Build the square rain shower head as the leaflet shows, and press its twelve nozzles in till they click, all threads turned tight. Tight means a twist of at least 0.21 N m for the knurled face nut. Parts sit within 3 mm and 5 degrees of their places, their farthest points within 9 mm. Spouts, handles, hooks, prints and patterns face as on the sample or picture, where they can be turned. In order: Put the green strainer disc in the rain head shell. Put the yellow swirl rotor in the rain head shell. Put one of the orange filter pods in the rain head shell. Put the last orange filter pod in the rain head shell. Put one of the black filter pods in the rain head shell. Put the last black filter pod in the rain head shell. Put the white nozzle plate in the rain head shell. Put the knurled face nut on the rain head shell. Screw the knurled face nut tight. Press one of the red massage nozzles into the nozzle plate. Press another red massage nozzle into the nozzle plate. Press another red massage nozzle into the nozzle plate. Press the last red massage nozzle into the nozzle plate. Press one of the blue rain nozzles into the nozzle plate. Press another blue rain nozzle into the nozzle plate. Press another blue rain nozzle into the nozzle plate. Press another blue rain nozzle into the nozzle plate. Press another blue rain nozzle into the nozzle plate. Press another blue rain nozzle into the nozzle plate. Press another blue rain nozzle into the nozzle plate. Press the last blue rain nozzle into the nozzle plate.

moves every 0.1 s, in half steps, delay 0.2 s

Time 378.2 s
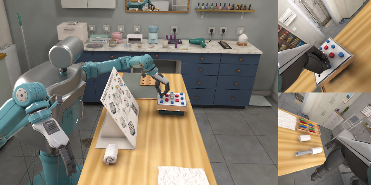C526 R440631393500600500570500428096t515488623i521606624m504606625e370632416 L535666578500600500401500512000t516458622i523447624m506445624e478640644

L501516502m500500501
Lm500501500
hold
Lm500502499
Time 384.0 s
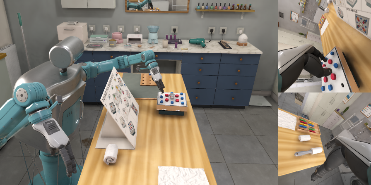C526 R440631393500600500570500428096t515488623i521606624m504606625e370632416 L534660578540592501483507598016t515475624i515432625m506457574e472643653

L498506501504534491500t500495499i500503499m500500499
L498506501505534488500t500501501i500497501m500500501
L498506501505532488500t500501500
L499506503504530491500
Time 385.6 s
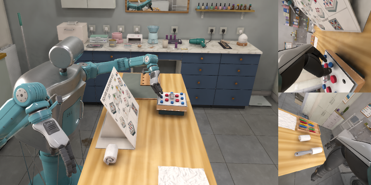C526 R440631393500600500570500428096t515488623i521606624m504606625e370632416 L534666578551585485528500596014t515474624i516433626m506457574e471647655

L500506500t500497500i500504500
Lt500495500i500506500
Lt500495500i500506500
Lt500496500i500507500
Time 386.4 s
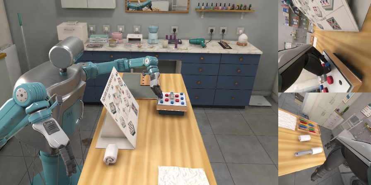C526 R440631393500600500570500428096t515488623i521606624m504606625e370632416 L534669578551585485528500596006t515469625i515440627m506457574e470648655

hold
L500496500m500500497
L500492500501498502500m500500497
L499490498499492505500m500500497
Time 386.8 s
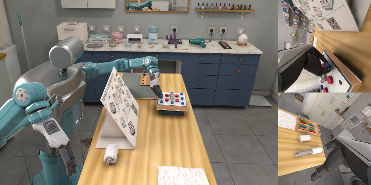C526 R440631393500600500570500428096t515488623i521606624m504606625e370632416 L534669578551585485528500596005t515469624i516441625m506456572e470648655

L499494498497486511500
L502494499495480515500m500500497
L503494501495474519500
L503494501495472519500
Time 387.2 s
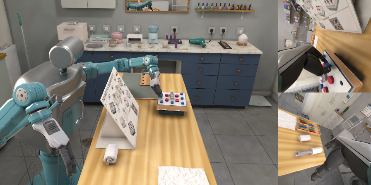C526 R440631393500600500570500428096t515488623i521606624m504606625e370632416 L533668578548586487523502597005t515469624i516441625m506456569e471647655

L502496499493470520500m500500497
L503496501493470520500
L503496501495472519500
L503496501495472519500m500499498
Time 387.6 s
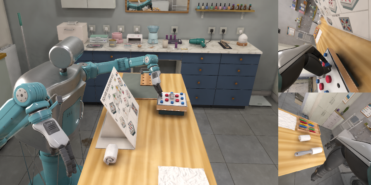C526 R440631393500600500570500428096t515488623i521606624m504606625e370632416 L534667578538592492502508600005t515469624i516441625m506456566e471646654

L503498501493472520500
L503498501493472520500
L503498501494470522500
L503500501496470521500
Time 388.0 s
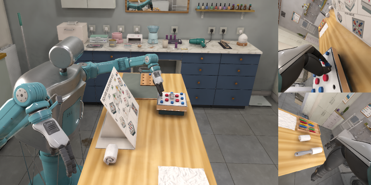C526 R440631393500600500570500428096t515488623i521606624m504606625e370632416 L534666579525597494480511597006t515469624i516441625m507455563e472646653

L501502502495472519500e500490500
L502502503493472520500
L504500502493472520500
L504502502495472519500
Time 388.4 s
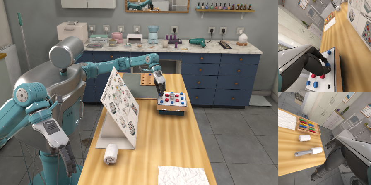C526 R440631393500600500570500428096t515488623i521606624m504606625e370632416 L534666579512599494458510590006t515469624i516441625m507455563e473644652

L503504501495472519500
L501504502493470520500
L502504503493472520500
L502504503496476516500
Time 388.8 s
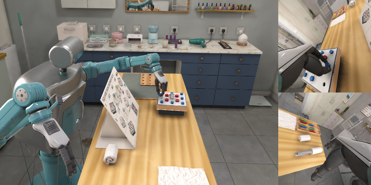C526 R440631393500600500570500428096t515488623i521606624m504606625e370632416 L534667579499600490439507579006t515469624i516441625m507455563e473644652

L501504502496482514500
L501502502498490508500
hold
hold
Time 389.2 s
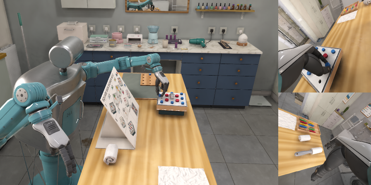C526 R440631393500600500570500428096t515488623i521606624m504606625e370632416 L534667580488598485425501566006t515469624i516441625m507455563e473643652

hold
L500502500
L500506500
L500506500
L500504500
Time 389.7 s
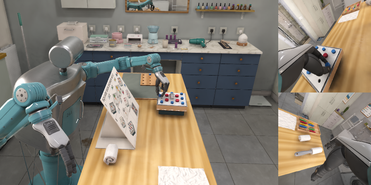C526 R440631393500600500570500428096t515488623i521606624m504606625e370632416 L534668580487598485424500565006t515469624i516441625m507455563e473644651

L500502500
Lt501492498i501506498
Lt500497499i500502499
Lt500501500i500499500
Lt500502500i500499500
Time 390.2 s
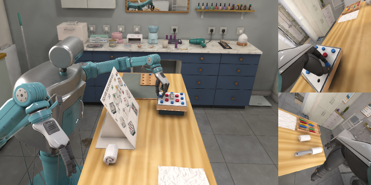C526 R440631393500600500570500428096t515488623i521606624m504606625e370632416 L534669580487598485424500565006t515469624i516440625m507455563e473644652

Lt500502500i500499500
Lt500503500i500498500
Lt500504500i499494500m500500502
L500492500t500503500
L500484500t500501500m500501507
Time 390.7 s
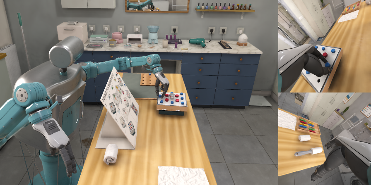C526 R440631393500600500570500428096t515488623i521606624m504606625e370632416 L534669580487598485424500565010t515472624i516439625m507455563e473644652

L500474500i500498500m500501504
L500472500m500501507
L499476498503494498500m500500505
L499486498507486496500m500500505
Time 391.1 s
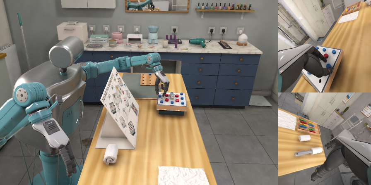C526 R440631393500600500570500428096t515488623i521606624m504606625e370632416 L534666580487598485424500565014t515474624i515433625m507456568e474643651

L499486498509478495500
L499484498510474494500
L496484498510472494500
L498484497510472494500e503476494
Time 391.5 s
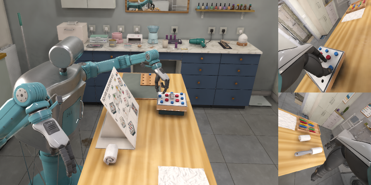C526 R440631393500600500570500428096t515488623i521606624m504606625e370632416 L534661580491599488418500558014t515474624i515432625m507457573e474640650

L499484498510472494500
L499482498512472493500
L499486498511476496500
L499490498508482498500
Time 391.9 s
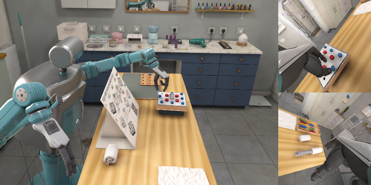C526 R440631393500600500570500428096t515488623i521606624m504606625e370632416 L534658579497600494408500540014t515474624i515432625m507457574e475636649

L500494500503490498500
hold
hold
hold
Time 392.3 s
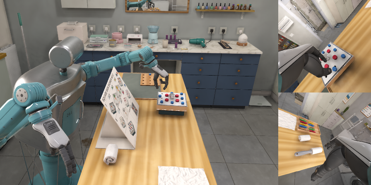C526 R440631393500600500570500428096t515488623i521606624m504606625e370632416 L534656579500600500404500527014t515474624i515432625m507457574e477634646

Lt500501500i500498500m499500501
Lt500509502i500489502m499499512
Lt500522502i503477502m498489532
Lt500532499i506469499m499461547
Lt501529497i506474497m500440538
Lt501519497i506484497m502453519
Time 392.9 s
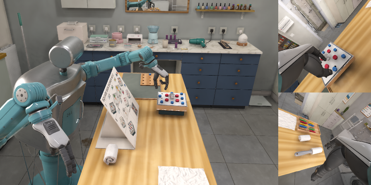C526 R440631393500600500570500428096t515488623i521606624m504606625e370632416 L534656579500600500404500527029t515483626i516421627m506456587e477634646

Lm502471503
Lt500503499m501489499
hold
L498504501t500495501i500505501m500508500
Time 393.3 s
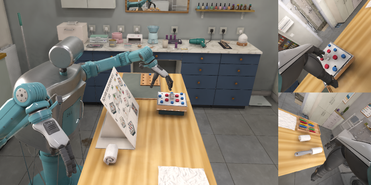C526 R440631393500600500570500428096t515488623i521606624m504606625e370632416 L534656579500600500404500527096t515512623i523395624m506399626e477634646

L498510501t500490501i500510501m500512500
L498516501t500485501i500512500m500512500
L498518501t500486501i500511500m500512500
L498518501t499487500i500511500m500512500
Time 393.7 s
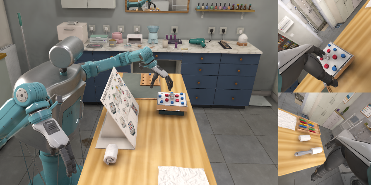C526 R440631393500600500570500428096t515488623i521606624m504606625e370632416 L533657580500600500404500527091t516507624i523400626m506402625e476634646

L498518501t500487500i500513500m500512500
L500516500t500488500i500512500m500512500
L500512500t500489500i500512500m500512500
L500508500t500490500i500512500m500512500
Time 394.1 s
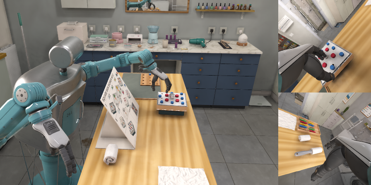C526 R440631393500600500570500428096t515488623i521606624m504606625e370632416 L533660580500600500404500527060t515491625i523415625m506416625e476636647

Lt500491500i500512500m500511500
Lt500491500i500505500m500505500
Lt500497500i500504500m500503500
Li500501500
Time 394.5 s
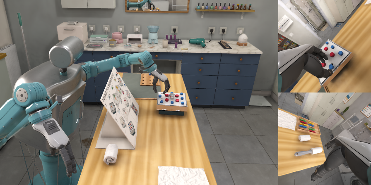C526 R440631393500600500570500428096t515488623i521606624m504606625e370632416 L533662580500600500404500527032t515478625i523430626m506431625e476637648

Lt500497499i500504499m500503499
L497506499t500498500i500501500m500501500
L496514498501500502500t500494499i500502499m500502499
L497522499t500499500i500499500m500499500
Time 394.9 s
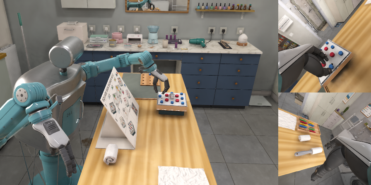C526 R440631393500600500570500428096t515488623i521606624m504606625e370632416 L533662580500600500404500527023t515473624i523435625m506435625e476637648

L500524500t500498500i500502500m500502500
L500518500t500497501i500503501m500504501
L500512500t500496500
Lt500495500i500505500m500505500
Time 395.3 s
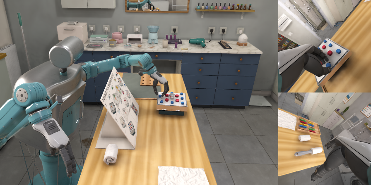C526 R440631393500600500570500428096t515488623i521606624m504606625e370632416 L532667580499600500404499527020t515470624i523436625m506436625e476638648

Lt500495500i500506500m500506500
Lt499500500i500506500m500501500
L500502500t500497499i500501499m500501499
Lt500492497i500502498m500502498
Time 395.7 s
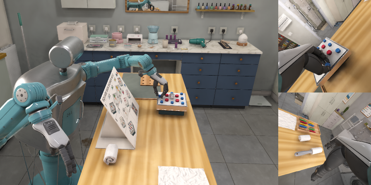C526 R440631393500600500570500428096t515488623i521606624m504606625e370632416 L532668580500600500404500527012t515467625i524440626m506440626e475639648

Lt501488496m500504498
L500496500t501492498
L500488500500498500500i499503499
L500474500500494500500i499504499
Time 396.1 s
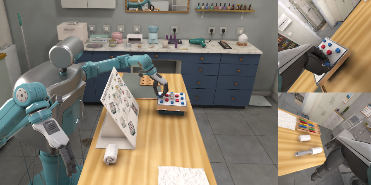C526 R440631393500600500570500428096t515488623i521606624m504606625e370632416 L532668580499600500404499527010t515466624i524440625m506440625e475639648

L502464499500490500500
L511462491500484500500
L518472487502482499500t501492498
L515500489502484499500
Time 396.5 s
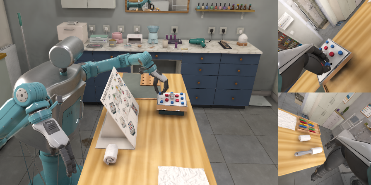C526 R440631393500600500570500428096t515488623i521606624m504606625e370632416 L533662579499600500402499521011t515466624i524441625m506440625e476637647

L507524496500488500500
L501528502500492500500i499504499
L500516500499496498500
L500508500t501491497m500505498
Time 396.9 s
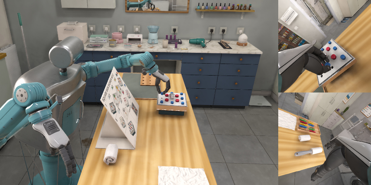C526 R440631393500600500570500428096t515488623i521606624m504606625e370632416 L535663578499600500401499511010t516466624i524440625m506440625e479636643

hold
hold
Li499505498
hold
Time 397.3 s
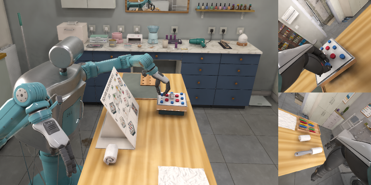C526 R440631393500600500570500428096t515488623i521606624m504606625e370632416 L535665578500600500400500510010t516466624i524440625m507440625e479637643

L500504500t501487496i499506498m499507497e498494501
L500514500i499506498
L500520500t501486495i499507498
L501522502
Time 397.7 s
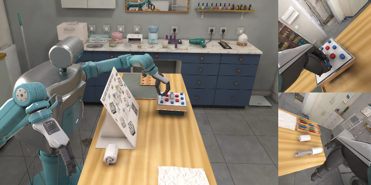C526 R440631393500600500570500428096t515488623i521606624m504606625e370632416 L535665578500600500400500510010t516466624i524441625m506441625e478637643

L501514502
hold
hold
hold
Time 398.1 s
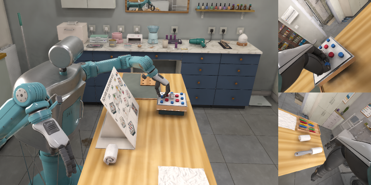C526 R440631393500600500570500428096t515488623i521606624m504606625e370632416 L535668578501600500400501510009t516465624i524441625m506441625e478638644

L500508500t501481493i497511496m500510496
L500512500t502477490i497513495m500512494
L500518500t502476490
L498526501501502502500
L498534504502510503500
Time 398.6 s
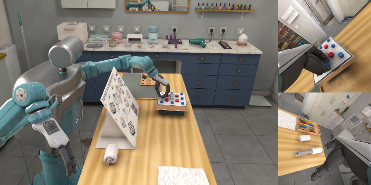C526 R440631393500600500570500428096t515488623i521606624m504606625e370632416 L535668578501600500400501510008t516464624i524441625m506441625e478638644

L499540503502522503500
L499542503502530503500
L499542505502530503500
L500542504503520505500
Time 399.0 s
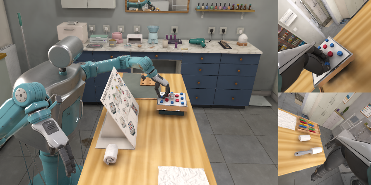C526 R439631393500600500570500428096t515488623i521606624m504606625e370632416 L535670578502600500402502517008t516464623i524441625m506441624e477640646

hold
L499542503503502505500
hold
hold
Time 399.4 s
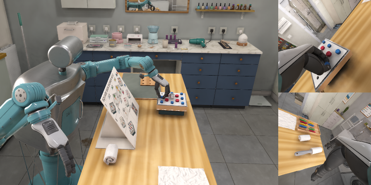C526 R439631393500600500570500428096t515488623i521606624m504606625e370632416 L535670578502600499405502531008t518464623i524441625m506441624e476641648

L500522500t500488496i499507498m499506498
L500506500t500501500i500501500m500501500
L502502499503502505500i500499500m500499500
L500502500t500501500i500498500m501498500
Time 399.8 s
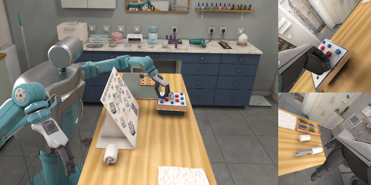C526 R439631393500600500570500428096t515488623i521606624m504606625e370632416 L535670578502600499405502531008t518464623i524440625m506441625e476641648

Lt500501500i500497500m500497500
L499500498t500502500i500497500m500497500
L499494498i499497500m500497500
L500484500t500502500i499497500m500497500
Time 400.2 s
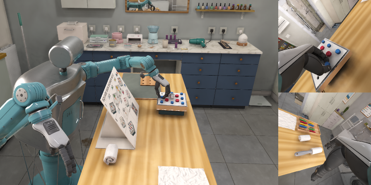C526 R440631393500600500570500428096t515488623i521606624m504606625e370632416 L535670578500600500405500532013t518466624i525438625m507439625e476640647

L500466500i500499500m500499500
L500454504t499502500i500499500m500499500e501474497
L499450523500496500500t498503500
L496454550500492500500m500499500
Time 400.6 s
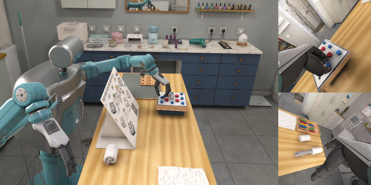C526 R440631393500600500570500428096t515488623i521606624m504606625e370632416 L535666578499600500405499532018t518468624i524435625m506435625e477639647

L494470579500488500500t498502500
L492488599500486500500t499501501
L491502606500484500500t499501501
L492508608500484500500
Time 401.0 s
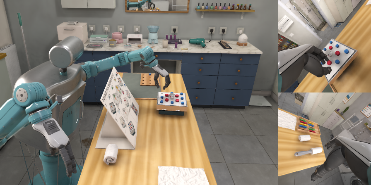C526 R440631393500600500570500428096t515488623i521606624m504606625e370632416 L534657588500600500404500527021t516471624i524435625m506435625e473635651

L492510608500484500500
L491510606500484500500
L491510606503484501500
L491510609501484502500
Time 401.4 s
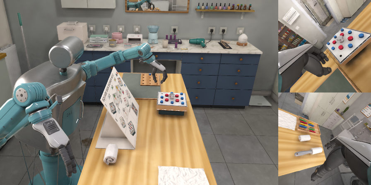C526 R440631393500600500570500428096t515488623i521606624m504606625e370632416 L533658611500600500401500515022t515472624i524435625m506435625e462637664

L491510609500484500500
L491510606500484500500
L491510606500484500500
L492510608500484500500
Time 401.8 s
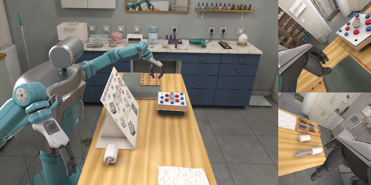C526 R440631393500600500570500428096t515488623i521606624m504606625e370632416 L531660634500600500400500504022t515472624i524435625m506435625e450639672

L492510608503484501500
L491510606502484499500
L491510606500484500500
L492510608500484500500
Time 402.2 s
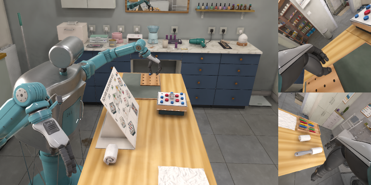C526 R440631393500600500570500428096t515488623i521606624m504606625e370632416 L529662657500600500400500492022t515472624i524435625m506435625e440639677

L492510608500484500500
L491512606502484499500
L490518604502484499500
L491524602502486499500
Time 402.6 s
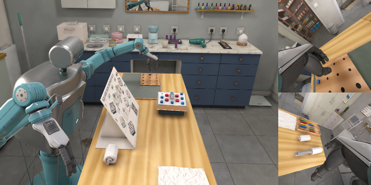C526 R440631393500600500570500428096t515488623i521606624m504606625e370632416 L527664680500600499402499480022t515472624i524435625m506435625e435639679

L493534589501486502500
L495542572501488502500
L497544548
L497540527502496499500
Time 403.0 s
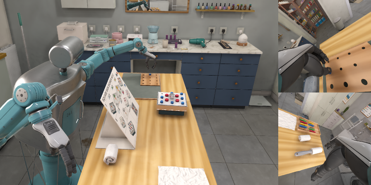C526 R440631393500600500570500428096t515488623i521606624m504606625e370632416 L525669701499600500405499470022t515472624i524435625m506435625e434639679

L500528512
L499516503
L500506500
L500502500
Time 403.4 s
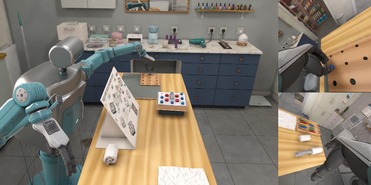C526 R440631393500600500570500428096t515488623i521606624m504606625e370632416 L525677708499600500406499466022t515472624i524435625m506435625e434639679

hold
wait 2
L499508498
L500516496
L499522498
